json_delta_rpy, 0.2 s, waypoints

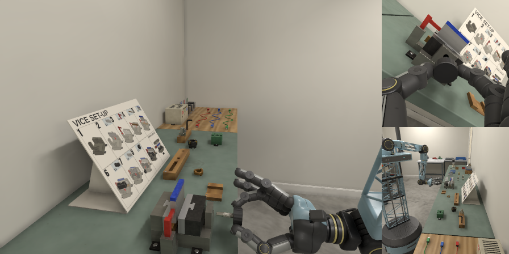R 303 548 63, 75 66 1, 52 -59 62, 34, tips 0 -29 176, 30 97 176, 0 28 177, -30 95 176. Base. Camera 22 910 401, 76 -59 -26, -61 -79 0

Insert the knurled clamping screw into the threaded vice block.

{"arm": {"position": {"x": 4.1, "y": 3.9, "z": 0.6}, "rotation": {"roll": -0.5, "pitch": 0.2, "yaw": -0.5}, "grip": 0.13, "thumb": {"thumb_x": 0.0, "thumb_y": 13.5, "thumb_z": -4.0}, "index": {"index_x": 0.0, "index_y": -0.3, "index_z": 0.1}, "middle": {"middle_x": 0.0, "middle_y": -19.2, "middle_z": -6.3}, "ring": {"ring_x": 0.0, "ring_y": 0.1, "ring_z": -0.1}}}
